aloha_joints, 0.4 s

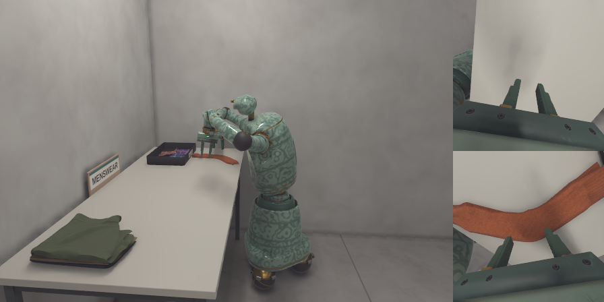R joints 135 59 -98 140 -108 116 -12, 381 -234 863, -7 -9 -99, 81 -59 0, 66. L joints 144 67 -93 125 153 -125 10, 459 286 951, 13 0 -99, 99 -5 13, 32. Torso joints 121. Base. Camera 419 2079 1436, -4 -97 -25, -100 4 0
[2.505, 1.164, -1.628, 2.182, 2.674, -2.174, 0.183, 0.29, 2.356, 1.033, -1.711, 2.448, -1.887, 2.022, -0.217, 0.60, 0.121, 0.000, 0.000, 0.000]

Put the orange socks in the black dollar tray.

[2.505, 1.164, -1.628, 2.182, 2.675, -2.175, 0.183, 0.29, 2.279, 1.061, -1.773, 2.474, -1.977, 1.971, -0.200, 0.60, 0.121, 0.000, 0.000, 0.000]
